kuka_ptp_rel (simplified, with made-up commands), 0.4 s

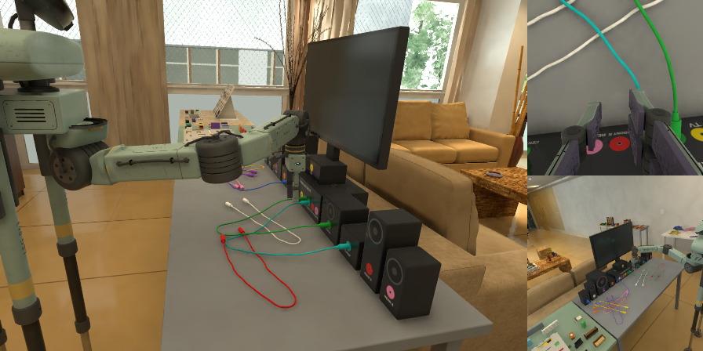R joints 32 97 -85 80 94 -95 57, 822 90 91, 6 0 -100, 14 99 0, 26. Torso joints 585. Base. Camera 477 -856 487, 23 92 -32, 97 -23 4

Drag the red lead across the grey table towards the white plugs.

PTP_REL {A1 15.37, A2 -0.10, A3 1.32, A4 11.88, A5 1.38, A6 -0.72, A7 8.09}
